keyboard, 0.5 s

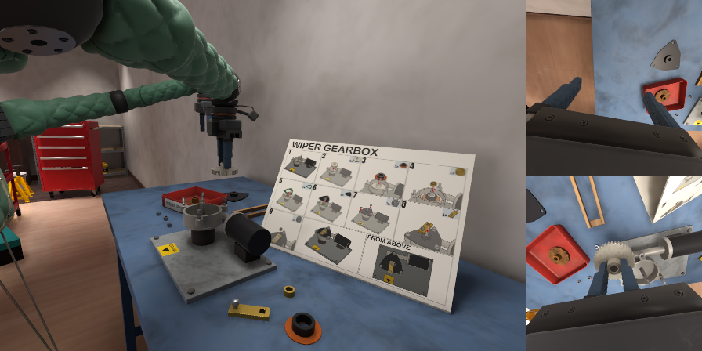R -105 128 719, 0 100 0, 58 0 -81, 23. L -260 60 1186, 0 100 0, 44 0 -90, 110. Camera 1183, 1 22 98, 100 -3 0

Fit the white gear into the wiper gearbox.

R> a32 f8 s92 x10 L> s1
